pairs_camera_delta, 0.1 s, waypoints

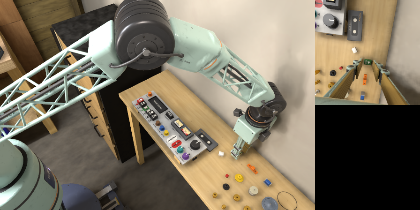R 355 197 1004, 1 64 77, 82 -45 36, 41. Base. Camera 947, -2 -63 -78

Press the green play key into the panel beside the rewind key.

position x=+0 y=+6 z=+7 rotation rx=+0.0 ry=+0.2 rz=-0.2 | base forward=+0 left=+0 turn_left=+0.0
